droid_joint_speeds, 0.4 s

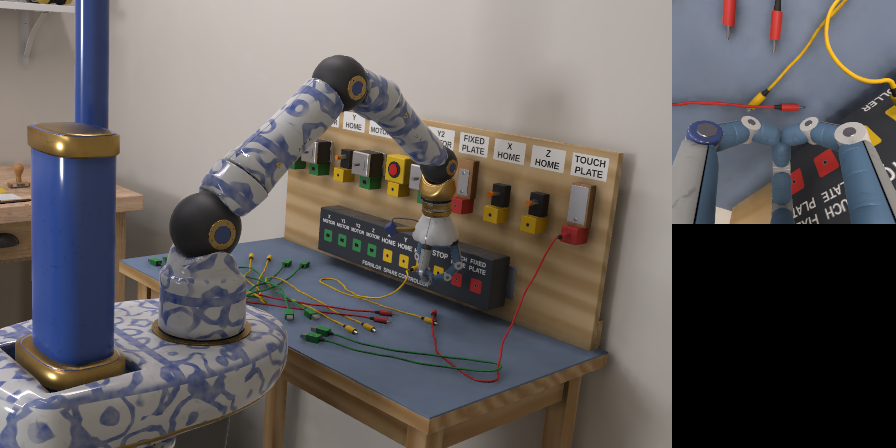R joints 4 41 5 84 -2 48 -16, 625 4 81, 12 4 -99, 95 29 13, 1, tips 0 -13 131, 7 2 133, -7 1 132. Torso joints 577. Base. Camera -678 -1105 582, 66 72 -23, 75 -66 7

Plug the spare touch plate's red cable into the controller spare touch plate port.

[0.15, 0.17, 0.23, -0.28, -0.22, 0.34, -0.94, 0.87, 0.000, -0.004, 0.001, 0.017, 0.008, 0.003, -0.017, 0.011, 0.002, 0.000, 0.000, 0.000, 0.000]
